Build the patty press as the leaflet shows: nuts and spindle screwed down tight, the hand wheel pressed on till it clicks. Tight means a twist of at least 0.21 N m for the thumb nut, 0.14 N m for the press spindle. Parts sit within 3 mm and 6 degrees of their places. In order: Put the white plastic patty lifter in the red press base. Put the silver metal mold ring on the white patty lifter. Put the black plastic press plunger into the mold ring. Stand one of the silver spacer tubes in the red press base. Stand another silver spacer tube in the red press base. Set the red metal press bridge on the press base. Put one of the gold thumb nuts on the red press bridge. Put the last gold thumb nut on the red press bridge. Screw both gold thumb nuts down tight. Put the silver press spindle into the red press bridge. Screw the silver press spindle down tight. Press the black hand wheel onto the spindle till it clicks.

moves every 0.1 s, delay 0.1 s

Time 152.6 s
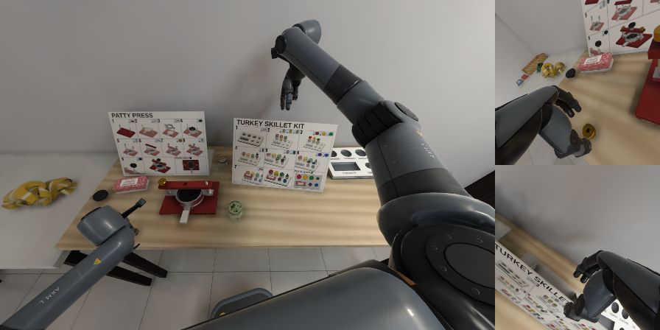C548 R540584403497587451506549587050t517513624i527580625m506580624r487541566e574553325 L394649307500600500587500451053t517488623i527418625m506418625r487460567e386592208

hold
hold
L500509500499500499500t500496500i500503500m500503500
L500518501t500493500i500505500m500505500
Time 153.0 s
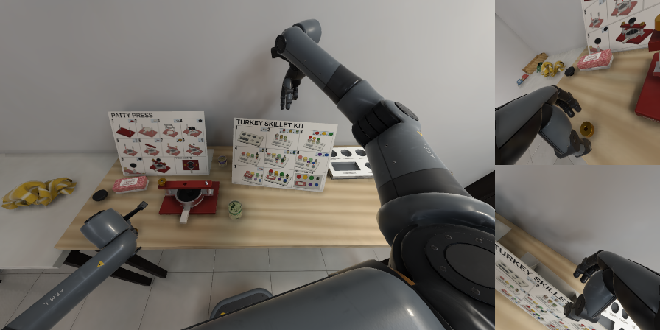C548 R540584403497587451506549587050t517513624i527580625m506580624r487541566e573553325 L393650306500600501587500451053t517488623i527418625m506418625r487460567e387593208

L500519501m500505500
L501514500t500495500i500505500m500505500
L501508499t500496500i500505500m500505500
Li500505500m500505500
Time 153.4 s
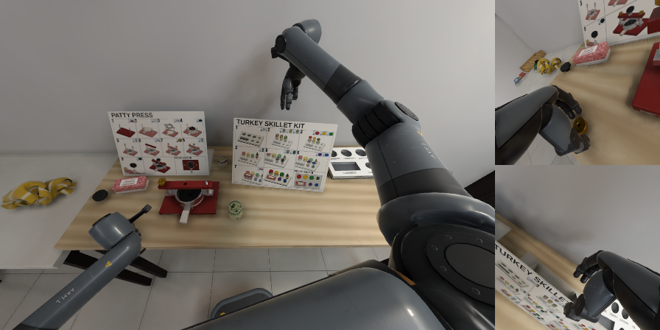C548 R540584403497587451506549587050t517513624i527580625m506580624r487541566e574553324 L394658306501600500587499451040t517481624i526424625m506424625r487460567e389596208

Lt500497500i500505500m500505500
Lt500496500i500504500m500505500
Lt500496500i500504500m500505500
Lt500496500i500504500m500505500
